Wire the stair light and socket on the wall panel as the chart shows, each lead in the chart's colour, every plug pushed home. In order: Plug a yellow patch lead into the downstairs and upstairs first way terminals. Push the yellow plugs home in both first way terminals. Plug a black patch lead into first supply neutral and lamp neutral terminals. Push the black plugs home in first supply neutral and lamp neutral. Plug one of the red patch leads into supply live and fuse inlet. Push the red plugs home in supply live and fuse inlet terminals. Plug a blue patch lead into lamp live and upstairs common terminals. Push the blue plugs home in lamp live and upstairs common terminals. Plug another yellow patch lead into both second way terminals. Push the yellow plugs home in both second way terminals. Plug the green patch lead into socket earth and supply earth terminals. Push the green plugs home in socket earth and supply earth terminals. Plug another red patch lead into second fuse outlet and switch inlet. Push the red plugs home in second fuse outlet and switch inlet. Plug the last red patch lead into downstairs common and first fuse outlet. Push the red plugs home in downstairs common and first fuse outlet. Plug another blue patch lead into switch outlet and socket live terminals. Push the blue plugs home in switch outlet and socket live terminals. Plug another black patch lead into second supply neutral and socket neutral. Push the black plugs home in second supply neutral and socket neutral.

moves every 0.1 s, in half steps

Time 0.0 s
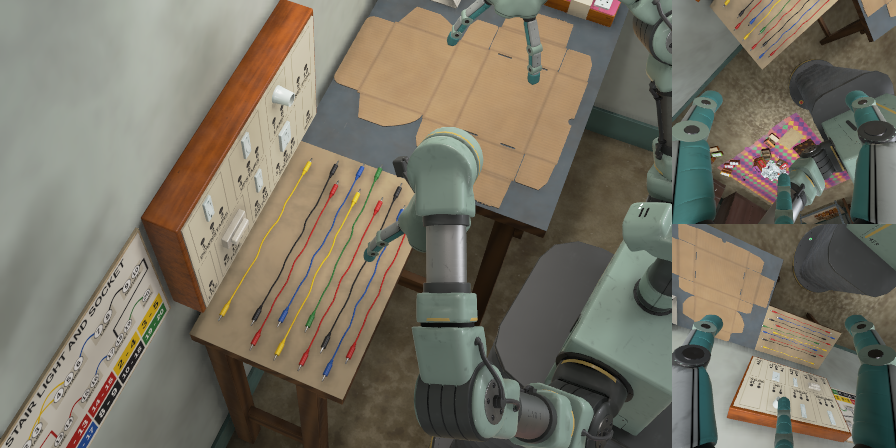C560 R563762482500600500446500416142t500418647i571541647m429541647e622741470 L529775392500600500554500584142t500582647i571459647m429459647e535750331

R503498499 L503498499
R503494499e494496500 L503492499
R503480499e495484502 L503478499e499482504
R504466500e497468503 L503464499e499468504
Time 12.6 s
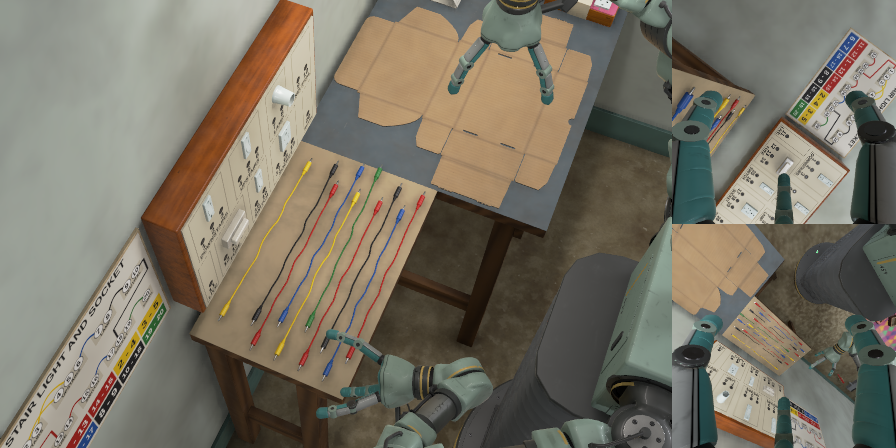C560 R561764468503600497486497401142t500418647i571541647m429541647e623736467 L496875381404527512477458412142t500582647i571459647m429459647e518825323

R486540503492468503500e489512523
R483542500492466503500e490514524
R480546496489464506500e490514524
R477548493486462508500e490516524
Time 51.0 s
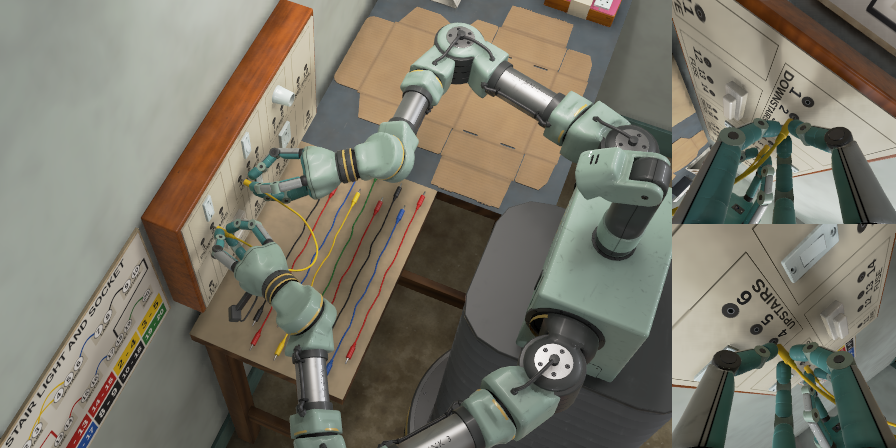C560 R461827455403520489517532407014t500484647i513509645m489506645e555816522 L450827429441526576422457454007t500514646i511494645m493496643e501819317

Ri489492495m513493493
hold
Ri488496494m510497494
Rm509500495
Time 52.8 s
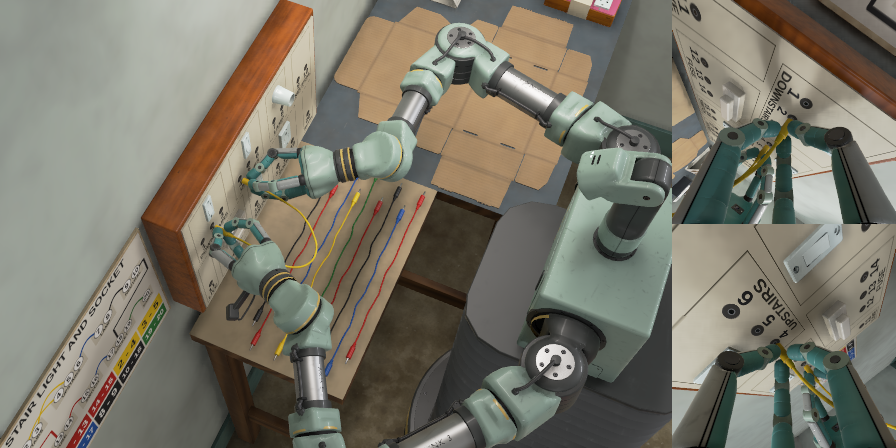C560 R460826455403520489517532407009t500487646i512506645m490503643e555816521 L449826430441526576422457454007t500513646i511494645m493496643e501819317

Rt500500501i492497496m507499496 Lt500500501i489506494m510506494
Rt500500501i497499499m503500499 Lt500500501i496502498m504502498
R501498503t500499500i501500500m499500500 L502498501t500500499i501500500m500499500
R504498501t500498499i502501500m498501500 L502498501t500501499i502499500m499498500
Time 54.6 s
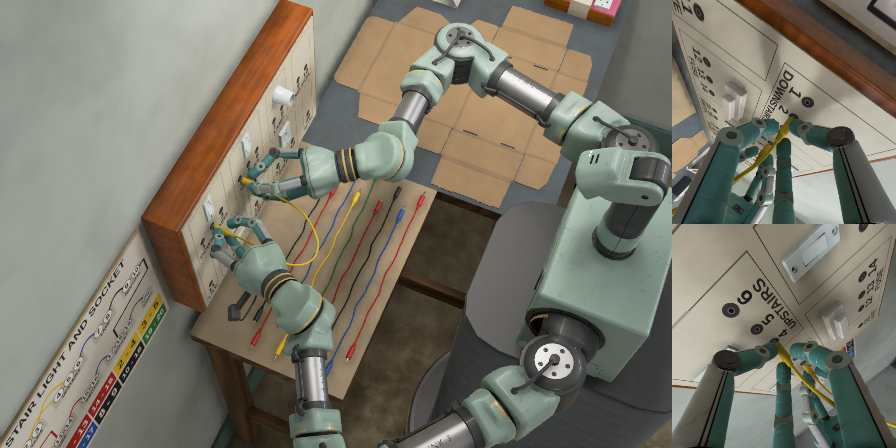C560 R461827455403520489517532407015t500484647i514508647m487507647e555816521 L450826430441526576422457454014t500515647i513492647m487492646e501819317

Rt500505500i496497500m505498500 Lt500495500i496502500m503502501
Rt500503499i497498499m503499499 Lt500498499i498501499m501501499
Rt500510495i487492492m513493492 Lt500492496i489506494m510506494
Rt500515491i480489486m518489487 Lt500487493i483510489m516509490
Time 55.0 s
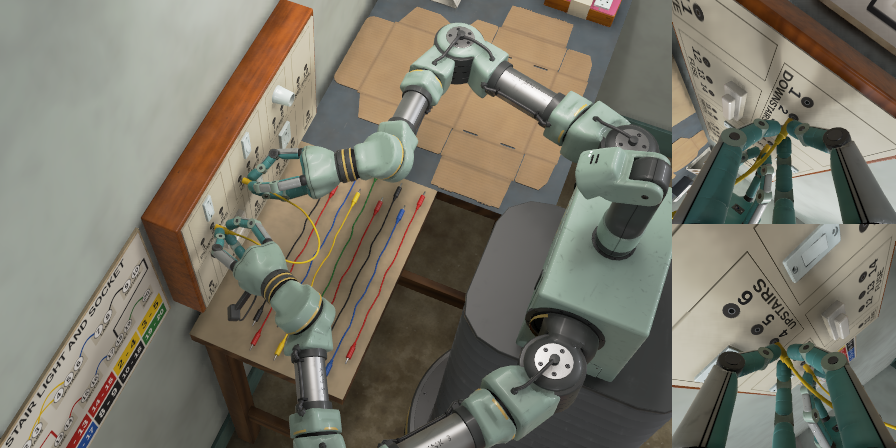C560 R461827455403520489517532407008t500488646i511506646m490505646e555816522 L450826430441526576422457454008t500512646i511494646m489494646e501819317

Rt500514492i482490488m516491489 Lt500486492i482511488m517510489
Lm516509490
Rt500516491i479488485m520489486 Lm516508490
Rt500519489i475486482m523487483 Lt500486492i480511487m518509488
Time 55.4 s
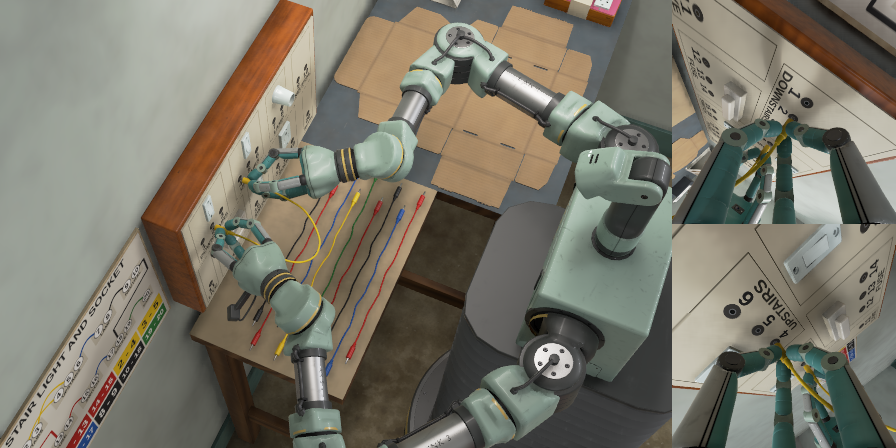C560 R461826455403520490516532407007t500489645i510505646m491505645e555816522 L449826430441526576422457454007t500511645i510494646m490495645e501819317

Rt500520488i474485480m525487481 Lt500484491i478512484m521511486
Ri474486480 Lt500482489i475514481m523512483
hold
Lm523512483
Lt500482489m524512483
Li474514480m524512482
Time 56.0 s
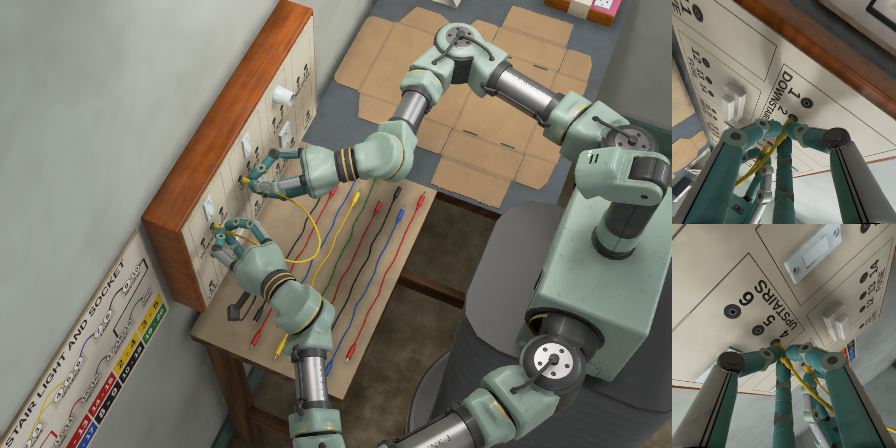C560 R461826455403520490516532407006t500489645i510505645m491504645e555816522 L449826430441526576422457454006t500510645i510495646m490495645e501819317

hold
R503498499 L504498501
R497498501 L499496504
R494498504 L493496506
R488498508 L488496508
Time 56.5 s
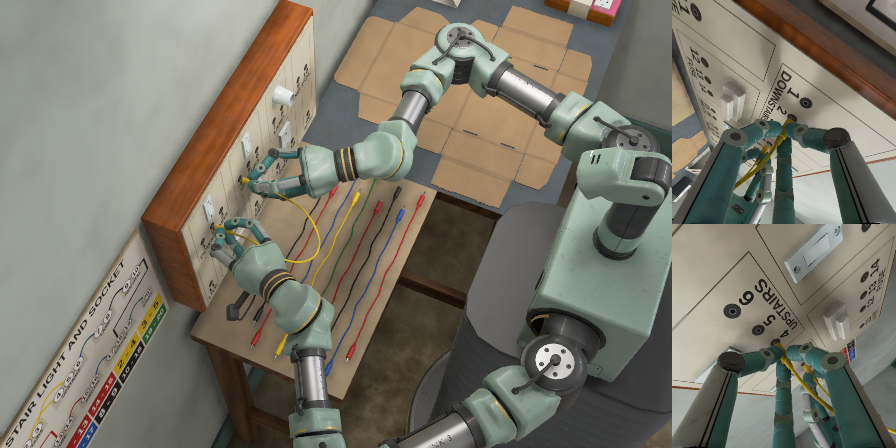C560 R460826455403520489517532407006t500489645i510506645m491505645e555816521 L449826430441526576422457454005t500510645i510494646m490495645e501819317

R483498511 L484498509
R480498512 L481500510t500482489i474515479m525512481
R482500512t500519488i474484479m525486480 L479500509
R482500512 Lt500482489i473516478m526513480
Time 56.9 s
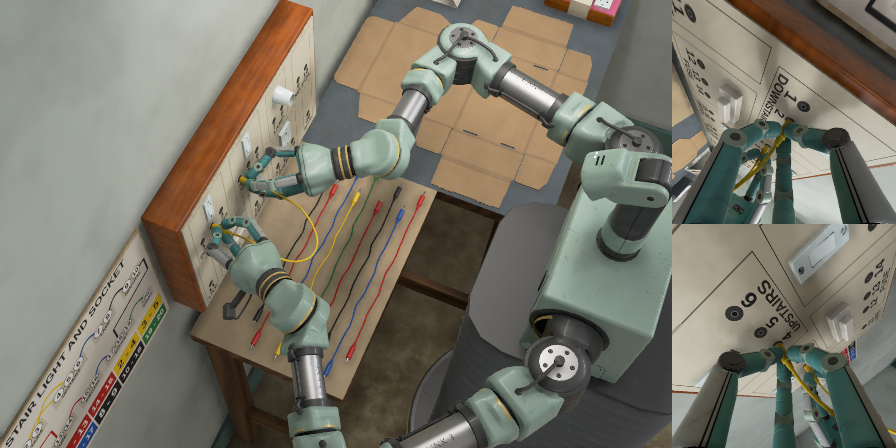C560 R459826456403520489517532407006t500490644i510507645m491505645e555816521 L447826430441526576422457454005t500509644i510494645m491494645e500819318

L486498508i472516477m526514480
Rt500519488i473483478m526485479 Lt500482489m527514480
Rt500519488i472483477m527485478 Li471517476m527514479
Li472516477
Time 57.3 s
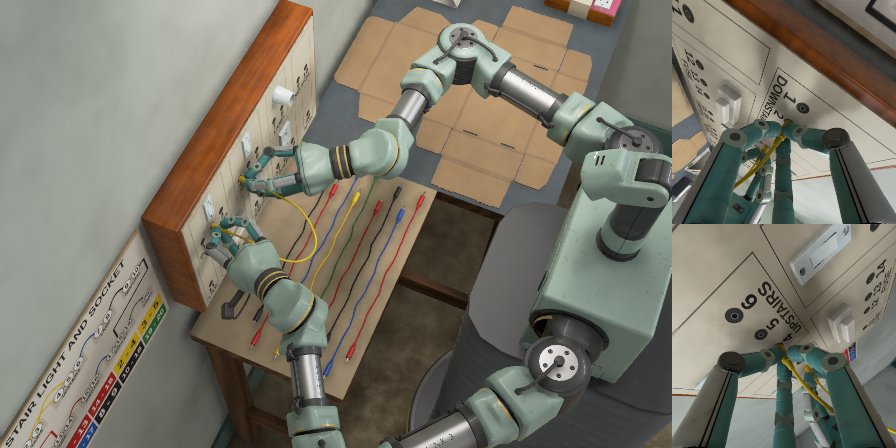C560 R459826456403520489517532407005t500491644i510507645m491506645e555816521 L447826430441526577422457455005t500508644i510494645m491493645e500819319

Ri472483476
R493500508t500510495i484490490m515492491 Lt500491495i484509490m515508491
R493500506t500499500i500499500m501500500 L495498507t500501500i499500500m500501500
R497500503t500498500i501500500m499500500 L499498504t500502500i501500500m499500500
R500500500t500497500i502501500m498501500 L505500504t500503500i502499500m498499500
R507498498 L508498501t500503500
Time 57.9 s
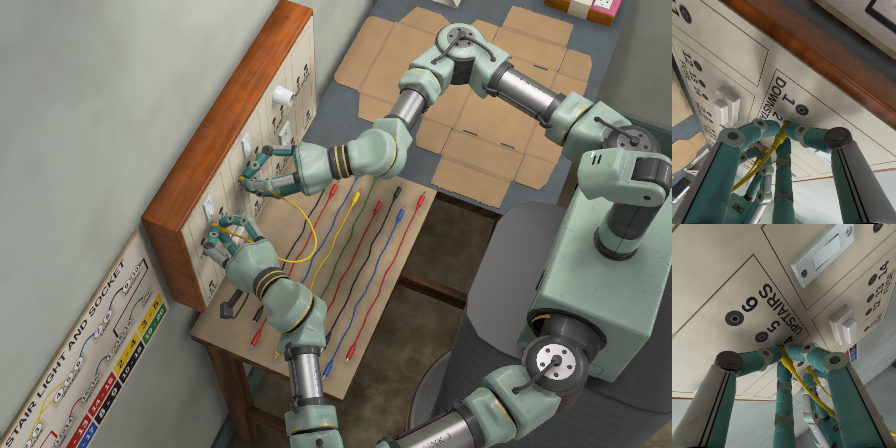C560 R458827457403520489517532407010t500488644i512507646m488507646e554816521 L446826431441526576422457454010t500511644i512493646m488493646e500819318

Lt500502500
R512496496 L513496499
R517496496m501500499 L519496497
R522496494 L522496494
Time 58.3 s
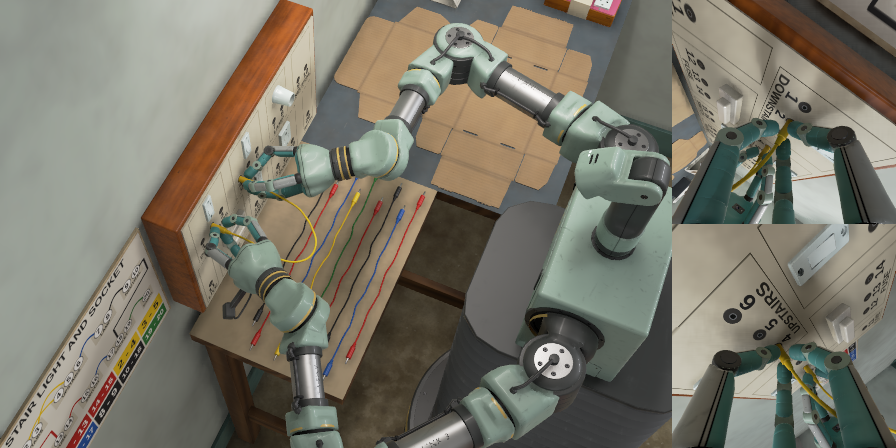C560 R459827456403520489517532407013t500486645i512508646m488508646e555816521 L448827430441526576422457454013t500513644i513492646m488492645e500819318

R525496491 L524496492t500499500
R523496492 L522496494
R515498495 L515498495
R507498498 L509498499
